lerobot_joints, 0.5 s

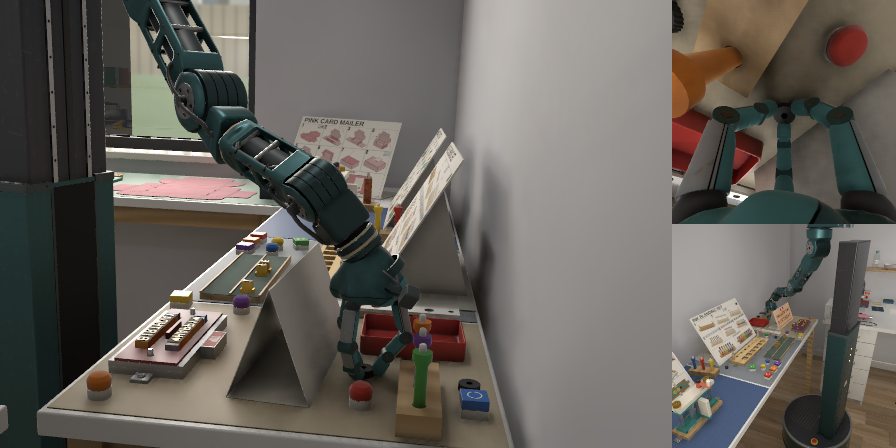R joints 27 37 38 37 -51 116, 572 -197 15, 1 0 -100, -94 -33 -1, 22, tips 0 -18 152, 16 9 152, -18 10 151. Torso joints 826. Base. Camera 801 -990 372, -32 92 -20, 94 34 4
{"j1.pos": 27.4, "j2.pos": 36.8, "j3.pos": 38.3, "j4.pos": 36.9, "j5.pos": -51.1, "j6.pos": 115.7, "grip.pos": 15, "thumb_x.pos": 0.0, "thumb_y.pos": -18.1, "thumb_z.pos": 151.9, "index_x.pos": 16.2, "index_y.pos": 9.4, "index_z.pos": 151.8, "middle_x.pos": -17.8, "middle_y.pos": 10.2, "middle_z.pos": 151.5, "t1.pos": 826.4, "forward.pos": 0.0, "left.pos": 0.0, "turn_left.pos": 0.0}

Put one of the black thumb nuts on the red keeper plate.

{"j1.pos": 29.2, "j2.pos": 29.0, "j3.pos": 68.2, "j4.pos": 28.7, "j5.pos": -68.6, "j6.pos": 132.0, "grip.pos": 4, "thumb_x.pos": 0.0, "thumb_y.pos": -2.9, "thumb_z.pos": 144.4, "index_x.pos": -3.2, "index_y.pos": -1.3, "index_z.pos": 140.4, "middle_x.pos": 1.4, "middle_y.pos": -1.2, "middle_z.pos": 140.2, "t1.pos": 826.5, "forward.pos": 0.0, "left.pos": 0.0, "turn_left.pos": 0.0}
